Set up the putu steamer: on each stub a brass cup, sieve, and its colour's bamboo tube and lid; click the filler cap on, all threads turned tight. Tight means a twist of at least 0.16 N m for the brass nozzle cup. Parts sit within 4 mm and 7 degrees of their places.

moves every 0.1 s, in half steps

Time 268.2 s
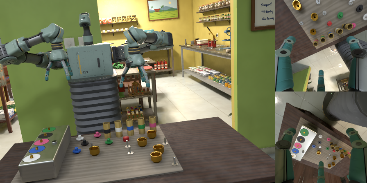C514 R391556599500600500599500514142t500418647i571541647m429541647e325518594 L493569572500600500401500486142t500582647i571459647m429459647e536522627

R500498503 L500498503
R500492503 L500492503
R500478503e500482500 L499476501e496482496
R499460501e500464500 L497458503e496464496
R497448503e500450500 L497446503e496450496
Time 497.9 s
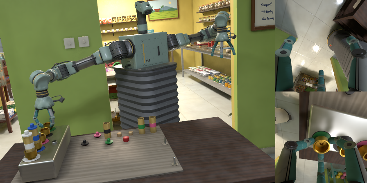C514 R372611568500600500490500401044t500471645i527515646m473515646e379554638 L638558690500600500464500407142t500582647i571459647m429459647e634526755

R500498503500368500500
R499498501500366500500t500499500e492460500
R499498501499364499500
R499498501499364499500t500499500i501500500
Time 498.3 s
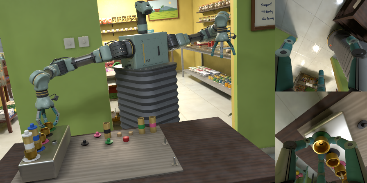C514 R372611568500600500566500425048t500469646i528516646m472517646e377547638 L638558690500600500464500407142t500582647i571459647m429459647e634526755

R500498503500364500500e494462497
R500496503500366500500t500498500i501501500m499500500
R500496503500366500500t500498501i501501500
R499496501500366500500e497464494
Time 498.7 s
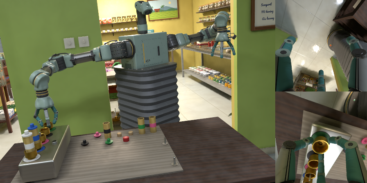C514 R372611568500600501600500498050t500467646i529517646m471517646e376540637 L638558690500600500464500407142t500582647i571459647m429459647e634526755

R499498501500366500500
R500498500499364499500e500476494
R499498501499364499500
R499498501499364499500
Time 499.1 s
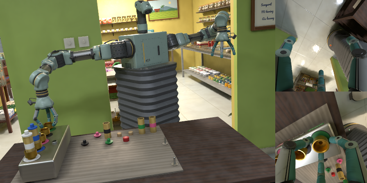C514 R373611568500600501569499572051t500466646i529517646m471517646e376535636 L638558690500600500464500407142t500582647i571459647m429459647e634525755

R500500503499366501500e497472494
R500498503499366501500
R500496503500366500500e501478496
R500494503500364500500
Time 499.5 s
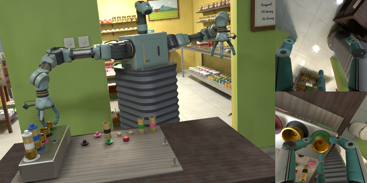C514 R373611568500600500494500600051t500466646i529517646m471517646e376530635 L638558690500600500464500407142t500582647i571459647m429459647e634526755

R500496503500364500500e501482493
R500498503500364500500
R499498501500366500500
R499498501499366499500e501484496
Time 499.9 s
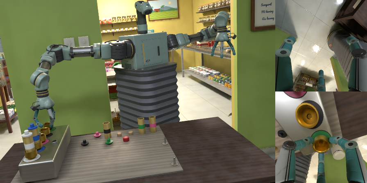C514 R373611568499600500423499563051t500466646i529517646m471517646e377525633 L638558690500600500464500407142t500582647i571459647m429459647e634526755

R499498501499366499500
R500498503500366500500e501490496
R499498504500364500500
R500498503500364500500
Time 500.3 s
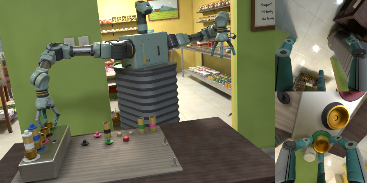C514 R373611568500600500401500486051t500466646i529517646m471517646e377523632 L638559690500600500464500407142t500582647i571459647m429459647e634526755

R499496501500364500500e503486494
R499498501500366500500
R499498501500372500500
R499498501500410500500
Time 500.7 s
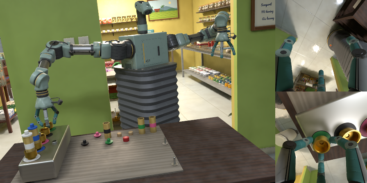C514 R372611568500600500441500419051t500466646i529517646m471517646e377520631 L638558690500600500464500407142t500582647i571459647m429459647e634526755

hold
hold
hold
hold
R500498503500504500500t500504500i497498500m503498500
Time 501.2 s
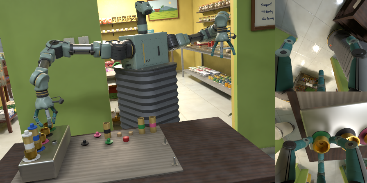C514 R372611568500600500450500413051t500466646i529517646m471517646e378519630 L638558690500600500464500407142t500582647i571459647m429459647e634526755

R500498503500514500500t500505500i496498500e499506504
R500498503500550500500t500505500i496498500m503498500
R500498503500590500500t500504500i496498500m503498500e497512509
R500498503500620500500t500503499i496497499m504498499
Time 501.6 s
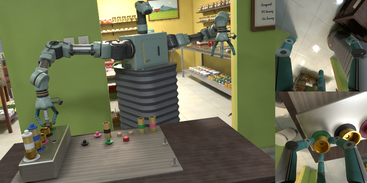C514 R373611568500600500430500429043t500471647i526515647m474515646e377520631 L638558690500600500464500407142t500582647i571459647m429459647e634526755

R500498503500630500500t500509497i488493495m511493496e497514509
R499498501500634500500t500514494i480489491m518489492
R499496501500634500500t500515494i479489490m519488491e498514511
R499496504500634500500i479490491
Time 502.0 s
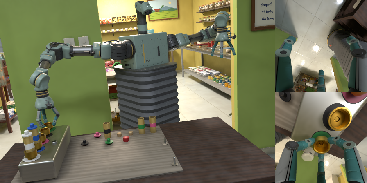C514 R373611568500600500400500501040t500473646i525514646m476514646e377523632 L638558690500600500464500407142t500582647i571459647m429459647e634526755

R499496504499634501500m518489492e496520510
R499496504499634501500
R499496504500634500500
R499496504500634500500e499518507
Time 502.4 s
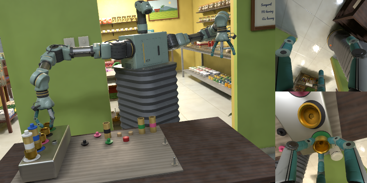C514 R373611568500600500432500574040t500473646i525513646m476514646e376526633 L638558690500600500464500407142t500582647i571459647m429459647e634525755

R499496504500634500500
R499496504500634500500e497526509
R499496504500634500500
R500496506500634500500e497524506
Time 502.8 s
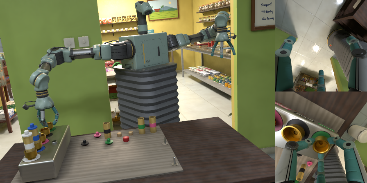C514 R372611568500600500507500600040t500472646i525513646m475514646e376530635 L638558690500600500464500407142t500582647i571459647m429459647e634526755

R500496506500634500500
R500496506500634500500e500528506
R500496506500634500500
R500496506501634499500e500530506
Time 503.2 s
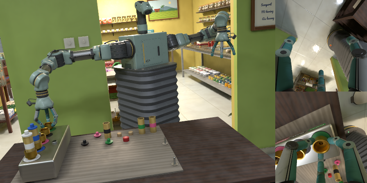C514 R372611568500600500578500563040t500472646i524514646m475513646e376534636 L638558690500600500464500407142t500582647i571459647m429459647e634525755

R502496504501634499500
R502496504500634500500i482491491m519491491e502538507
R502496504500632500500
R502496504500632500500e504540507
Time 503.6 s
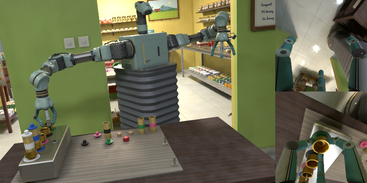C514 R372611568500600500599500487040t500473646i524514646m475513646e376540637 L638558690500600500464500407142t500582647i571459647m429459647e634526755

R502496504501634499500
R502496504501634499500
R502496504500634500500e506538503
R502496504500634500500
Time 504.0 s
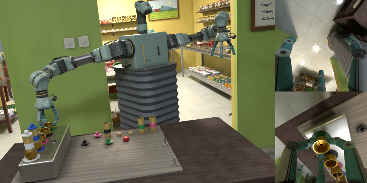C514 R372611568500600500566500425040t500473646i524514646m475514646e377547638 L638558690500600500464500407142t500582647i571459647m429459647e634526755

R500496503500634500500
R500496503500634500500e510542498
R500496503500626500500
R500496503499588499500
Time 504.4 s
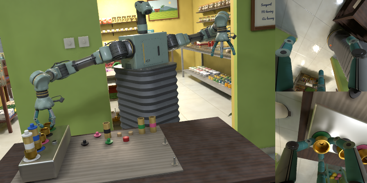C514 R372612568500600500481500402040t500473646i525514646m475515646e379554638 L638558690500600500464500407142t500582647i571459647m429459647e634526755

hold
R500496503500514500500
hold
R500496503500500500500
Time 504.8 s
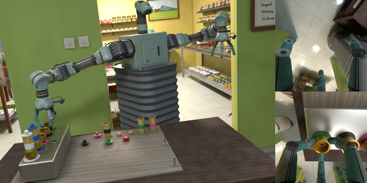C514 R372612568500600500462500407040t500474646i525514646m476515646e379556638 L638558690500600500464500407142t500582647i571459647m429459647e634526755

Rt500510496i485492494m514492494
R500496503500496500500t500503499i495497499m505497499
R500496503500486500500t500499500i501500500m499500500
R500496503500448500500t500498500i502501500m498501500
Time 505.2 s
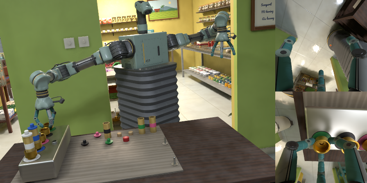C514 R372611568500600500465500406042t500472646i526515647m474515646e379555638 L638558690500600500464500407142t500582647i571459647m429459647e634526755

R499498501500406500500t500497500i503501500m498502500e493474502
R499498501500378500500t500497500m498502500
R500498500500368500500
R500496503500366500500t500498500e491458497
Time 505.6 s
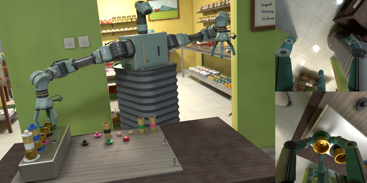C514 R372611568500600500528500404048t500469646i529516647m472517646e378549638 L638558690500600500464500407142t500582647i571459647m429459647e634526755

R501498501499366499500t500498500
R500498503499366499500t500498500e494464497
R499498501500366500500i501501500m499500500
R499496501500366500500e497466494
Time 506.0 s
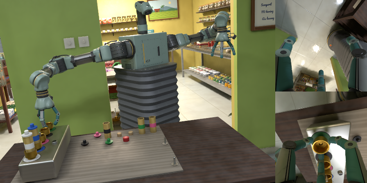C514 R373611568500600500590500455050t500467646i529516647m471517646e376542637 L638558690500600500464500407142t500582647i571459647m429459647e634526755

R499496501500366500500
R499496501500364500500
R500498503500364500500t500499500e498468493
R500498503499366499500
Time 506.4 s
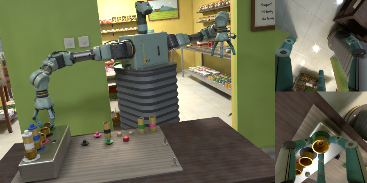C514 R372611568500600501597500526051t500467646i530517647m471517646e376536636 L638558690500600500464500407142t500582647i571459647m429459647e634526755

R500498503499366499500e500476497
R499498501500366500500
R499498501499372501500e501476496
R499498501500410500500
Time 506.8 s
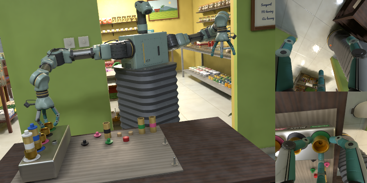C514 R373611568500600501538500592052t500466646i530517647m471517646e376531635 L638558690500600500464500407142t500582647i571459647m429459647e634526755

hold
hold
hold
hold
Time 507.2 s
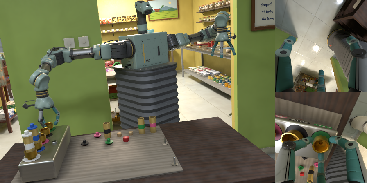C514 R373611568500600501519499598052t500466646i530517647m471517646e376530634 L638558690500600500464500407142t500582647i571459647m429459647e634526755

R500498503500504500500t500503500i496498500m503498500
R500498503500512500500t500504500m504498500
R500498503500546500500i496497500
R500498503500584500500t500504500i496498500m504498500e500518508
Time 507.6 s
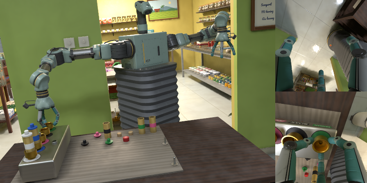C514 R373611568500600501528499596045t500469646i526515647m474515646e376530634 L638558690500600500464500407142t500582647i571459647m429459647e634526755

R499498504500610500500t500502500i497498499
R499498504500620500500t500508498i489494496m509494497e499530510
R499498504500622500500t500514495i482490492m516490493
R499498501500622500500t500516494i480489491m519489491
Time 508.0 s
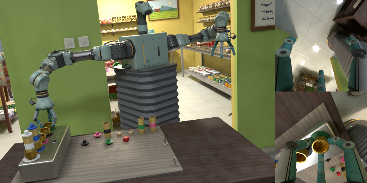C514 R373612568500600501588499548041t500470646i524514646m476514646e376535636 L638559690500600500464500407142t500582647i571459647m429459647e634526755

R499496501500620500500i482489491e502530507
R499498504500622500500i481490491
R499498504500622500500i480491491m516488491
R499498504500624500500i479492491m515486491e503532506
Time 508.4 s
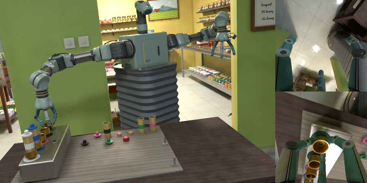C514 R373612568501600500597500476040t500472646i526508646m479520646e376540637 L638558690500600500464500407142t500582647i571459647m429459647e634526755

R500496503500622500500i478496491m514482491
R499496501500624500500i479500492m511476491e504538504
R497496500500624500500i481502493m508472491
R494498500500618500500i481504494m507470491
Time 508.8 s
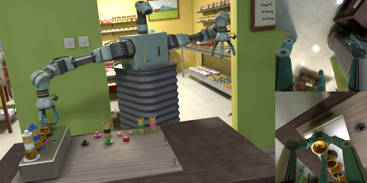C514 R374611568501600500556499417037t500471646i521508644m483524645e377546638 L638559690500600500464500407142t500582647i571459647m429459647e634526755

R493498499500582500500t500515494i481507495m506469491
R487498502500544503500t500516493i487503496
R487498505t500516494i490500497
Ri493496497m500470493
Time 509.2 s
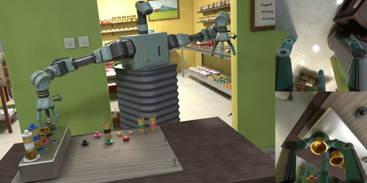C514 R374612567501600500533500406036t500469646i517514644m489524644e378548638 L638559690500600500464500407142t500582647i571459647m429459647e634526755

hold
Rt500513496i494497498m500477496
R489498506499508501500t500504499i498499499m501494499
R489494506t500499500i500501500m499500500
R490480507500504500500t500498500i501501500m497500500e500498503
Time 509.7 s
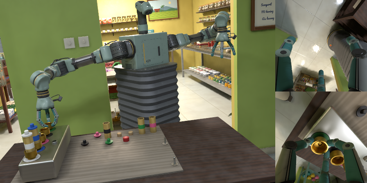C514 R373611568500600500531500405040t500469646i519516645m490527643e377549638 L638558690500600500464500407142t500582647i571459647m429459647e634526755

R496462504500494500500t500496500i501501499m495499500
R517450499500482500500t500495500i500500499m496499500
R545448493499470501500i506501500m490499501
R583460484500460500500t500499500i508501501m487496502
